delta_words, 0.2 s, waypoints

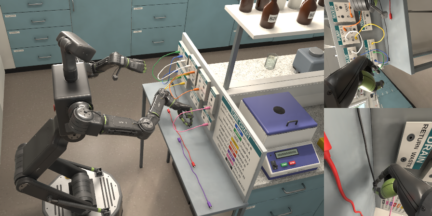R 249 1336 1416, 37 60 -71, 91 -8 41, 1, tips 15 34 124, 17 57 126, 6 44 64, -9 41 57, -21 40 52. L -38 1226 1754, 29 60 75, -93 0 36, 12, tips 15 -28 124, 15 -66 126, 7 -43 74, -10 -40 66, -22 -39 60. Base. Camera 1373, 5 66 75, 100 -7 0

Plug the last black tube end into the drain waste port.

R left 19 up 16 near 4 ccw 6 close 1t503513496i502486495m500500499r499501500l500500500 L right 0 close 1t501500500i500500500m500500500r500500500l500500500
